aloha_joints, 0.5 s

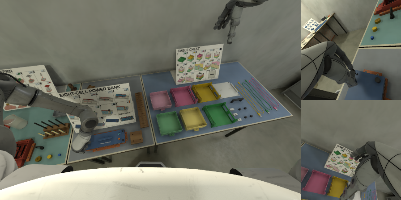R joints 69 72 -35 99 -107 89 -141, 630 -293 555, 0 0 -100, 100 0 0, 104, tips 9 -10 133, 25 112 135, 6 113 135, -11 113 131. L joints 62 60 -120 102 -96 69 24, 277 399 55, -5 5 -100, 83 -55 -7, 0, tips 18 -40 123, 19 -61 124, 7 -48 72, -11 -45 64. Torso joints 877. Base. Camera 127 1 785, 57 1 -82, 1 -100 0
[1.080, 1.049, -2.099, 1.777, -1.680, 1.207, 0.419, 0.00, 0.018, -0.040, 0.123, 0.019, -0.061, 0.124, 0.007, -0.048, 0.072, -0.011, -0.045, 0.064, 1.202, 1.258, -0.610, 1.736, -1.870, 1.553, -2.469, 1.00, 0.009, -0.010, 0.133, 0.025, 0.112, 0.135, 0.006, 0.113, 0.135, -0.011, 0.113, 0.131, 0.877, 0.000, 0.000, 0.000]

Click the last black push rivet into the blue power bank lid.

[1.065, 1.026, -2.098, 1.750, -1.690, 1.203, 0.431, 0.00, 0.019, -0.046, 0.121, 0.020, -0.055, 0.122, 0.007, -0.048, 0.072, -0.011, -0.045, 0.064, 1.202, 1.258, -0.610, 1.736, -1.870, 1.553, -2.469, 1.00, 0.009, -0.010, 0.133, 0.025, 0.112, 0.135, 0.007, 0.113, 0.135, -0.011, 0.113, 0.131, 0.877, 0.000, 0.000, 0.000]
